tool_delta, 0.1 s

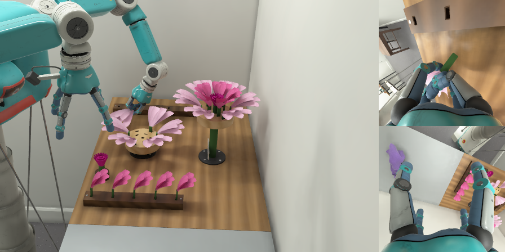R -213 499 838, 0 100 0, 43 0 90, 126, tips 0 -73 123, 72 0 123, 0 72 123, -72 0 123. L -199 896 1573, -49 87 2, 70 38 61, 0, tips 0 -23 79, 5 0 121, 0 6 96, -4 0 121. Base. Camera 946, 2 52 85, 100 -4 0

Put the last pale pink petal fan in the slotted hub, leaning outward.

R500500500t500500500i500500500m500500500r500500500 L499501502500501500500t500499506i494500497m500507488r506500497 B500500500
